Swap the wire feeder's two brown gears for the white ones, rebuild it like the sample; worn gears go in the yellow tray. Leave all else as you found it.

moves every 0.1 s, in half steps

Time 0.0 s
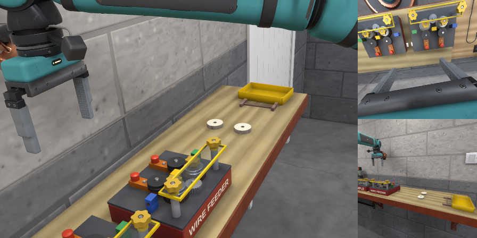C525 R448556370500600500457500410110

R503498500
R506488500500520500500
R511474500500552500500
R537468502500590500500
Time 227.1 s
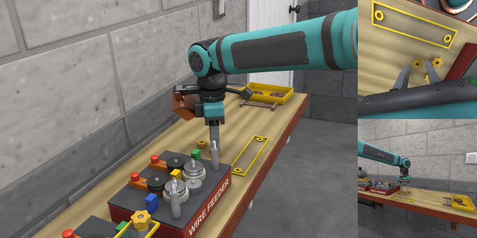C525 R513609444500600500499500400041

R501512499
R500524497
R500534497
R500530497
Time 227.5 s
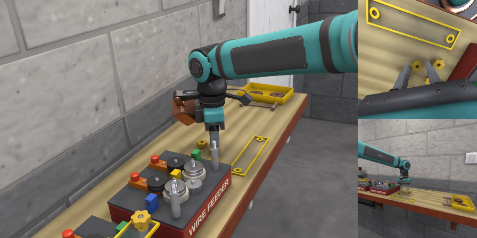C525 R513613444500600500499500400041

R501518499
hold
hold
R501498499500500500460
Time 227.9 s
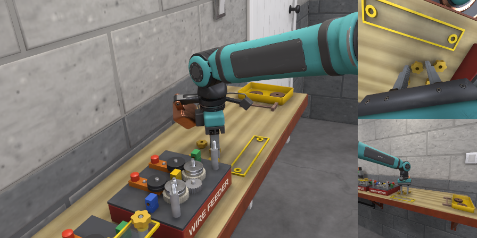C525 R513615444500600500499500400037

hold
hold
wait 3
R501478499500486500500
R500454497500466500500
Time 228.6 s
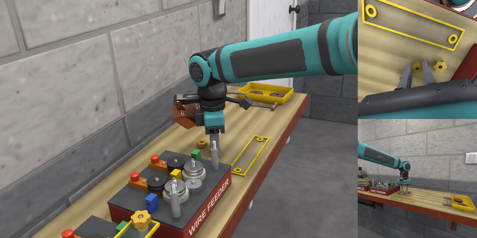C525 R513615444500600500500500400026

R495418486501436501500
R490394471500412500500
R480382445500392500500
R471388421500382500500
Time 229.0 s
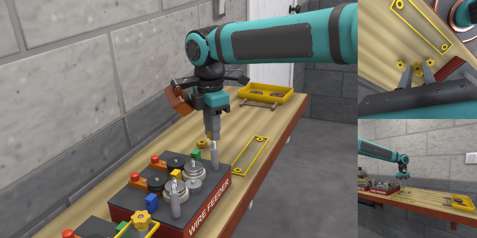C525 R511599440500600501545500411026

R460406398500374500500
R454426382499370499500
R449448370499368499500
R446464365497366500500
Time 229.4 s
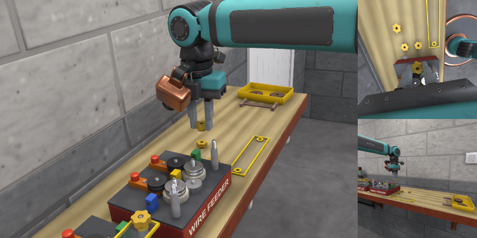C525 R503585421500600501595500467026

R446478362497368500500
R446488362497370500500
R446504368497376500500
R450518378497382500500
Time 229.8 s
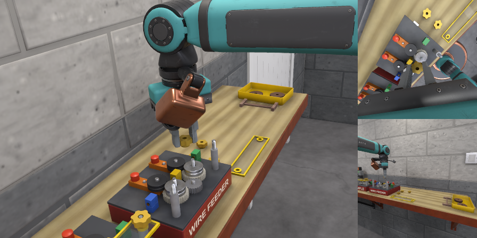C525 R494582398500600501590499544026

R463534409497398500500
R478542444499416501500
R494534476499448501500
hold
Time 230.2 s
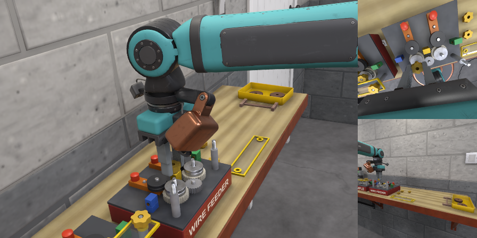C525 R489588386500600500558500582026

R501502499500494500500
hold
hold
R501504499
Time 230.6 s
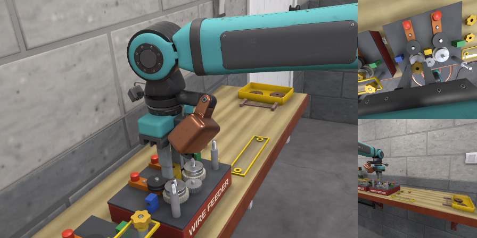C525 R489589386500600500553500585026

R501510499
R501516499
R501516499
R501510499
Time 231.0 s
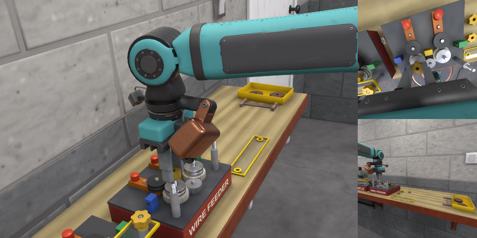C525 R489592386500600500553500585026

hold
hold
hold
R501506499
R501514499
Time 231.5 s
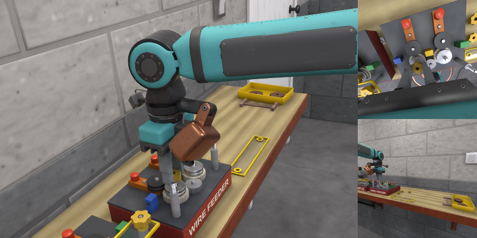C525 R489593386500600500553500585026

R501516499
R503510500500508500500
R501502499500544500500
R501502499500588500500
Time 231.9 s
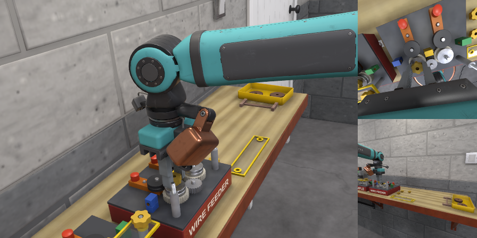C525 R489594386500600500564500577026

R501502499500622500500
R501502499500634500500
R501502499500636500500
R501502499500638500500
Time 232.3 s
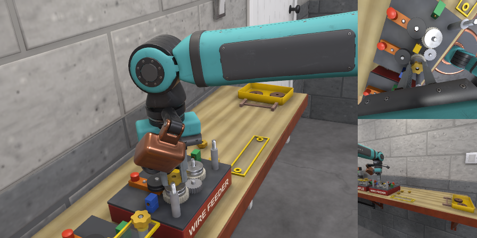C525 R489594386500600500599500510026

R501502499501638501500
R501502499501638501500
R501502499501636501500
R501502499500636500500
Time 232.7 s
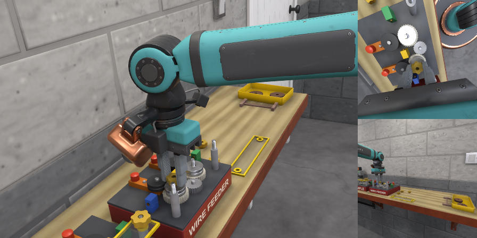C525 R489595386500600500575500434026

R501502499501636501500
R501502499501638501500
R501502499501638501500
R501502499501638501500
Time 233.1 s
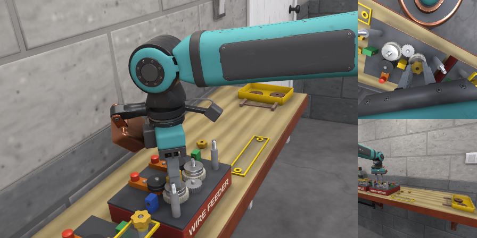C525 R489595386500600500504500400026

R501502499501636501500
R501502499501636501500
R501502499501638501500
R501502499501638501500
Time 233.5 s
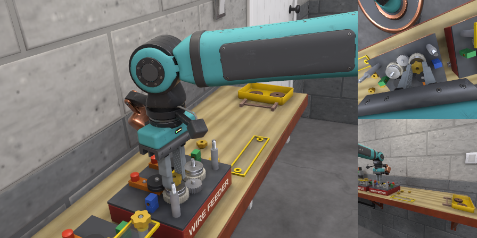C525 R489595386500600500438500422026

R501502499500638500500
R501502499500636500500
R501502499500636500500
R501502499500636500500
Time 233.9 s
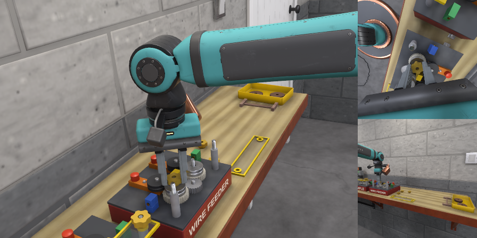C525 R489595386500600500400500502026

R501502499500638500500
R501502499500638500500
R501502499500638500500
R501502499500638500500
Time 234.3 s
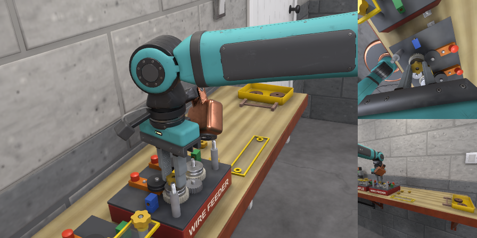C525 R489595386500600500433500574026

R501502499500636500500
R501502499500636500500
R501502499500616500500
R501502499500574500500
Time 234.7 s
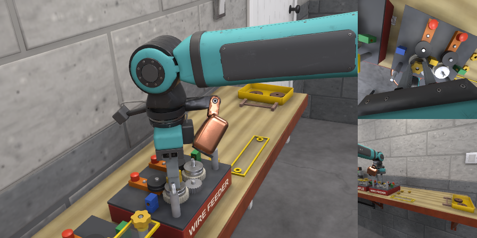C525 R489595386500600500502500600026

R501502499500534500500
hold
hold
hold
R501502499500500500514
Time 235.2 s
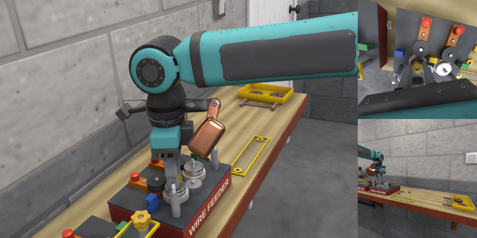C525 R489595386500600500510500599026

hold
hold
hold
R503498500500478500500
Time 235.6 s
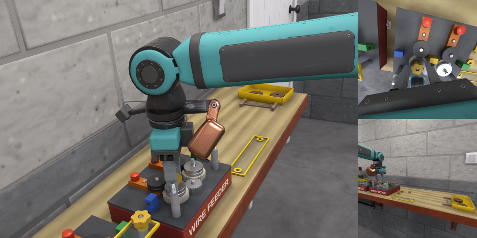C525 R489595386500600500510500599040

R503498500500436500500
R501498501500394500500
R501496499500370500500
R501496499500362500500
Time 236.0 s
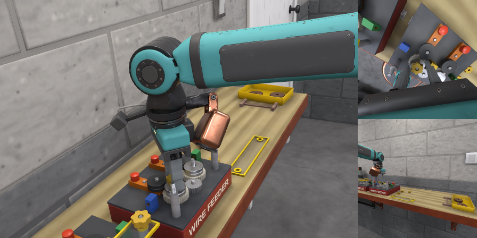C525 R489595386500600500461500592040

R501498499501360501500
R501498499501360501500
R501498499501362501500
R501498499500362500500
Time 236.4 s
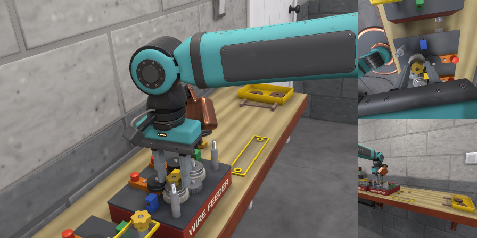C525 R489595386500600500405500533040

R503498500500362500500
R503498500500360500500
R503496500501360501500
R501496499501362501500
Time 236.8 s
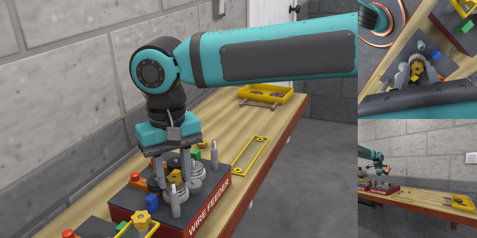C525 R489595386500600500408500461040

R501498499500362500500
R501498499501362499500
R501498499500360500500
R501498499500362500500
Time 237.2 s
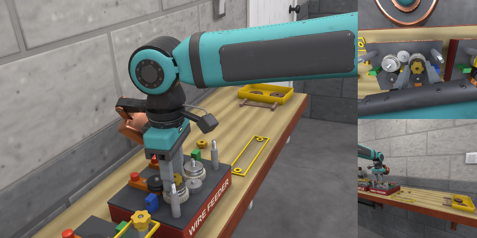C525 R488595386500600500467500406040

R503498500500362500500
R501498501500362500500
R503498500500360500500
R501496499500360500500
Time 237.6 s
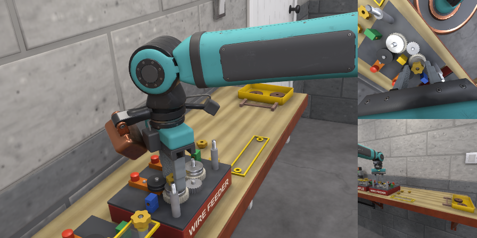C525 R489595386500600500556500417040

R501498499500362500500
R501498499500362500500
R501498499500362500500
R501498499500362500500
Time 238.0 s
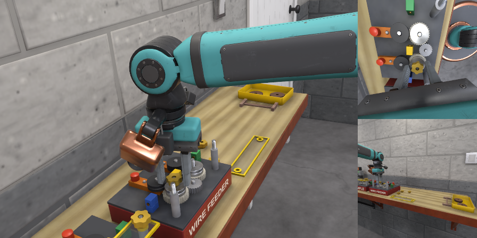C525 R489595386500600500599500486040

R503496500500362500500
R501498501500382500500
R501498501500424500500
hold
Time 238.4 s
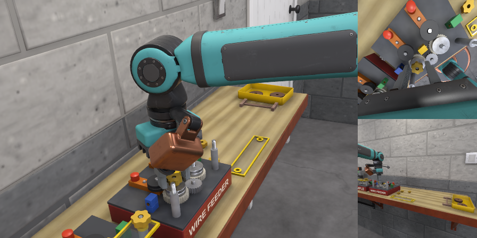C525 R489595386499600500584501554040

R501498499
R501498499501500499460
hold
R501498499
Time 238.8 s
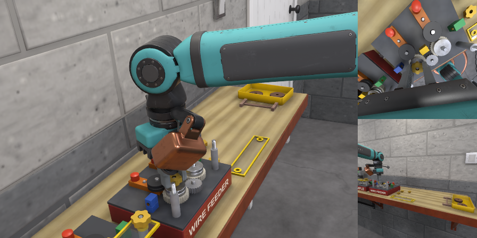C525 R489595386500600500582500557026

hold
R501498499500522500500
R501498499500566500500
R501498499500608500500
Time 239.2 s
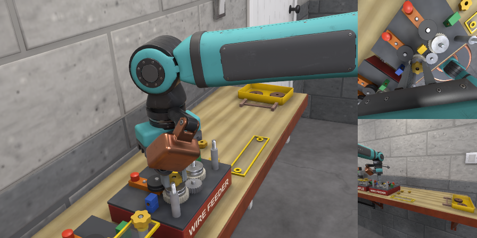C525 R489595386500600500592500538026

R501498499500630500500
R501498499499636501500
R501498499499638501500
R501498499499640501500
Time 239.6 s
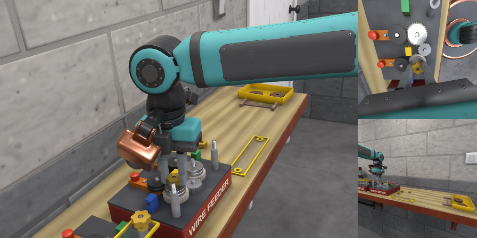C525 R489595386500600500591500459026

R501498499499640501500
R501498499499638501500
R501498499500638503500
R501498499500638503500
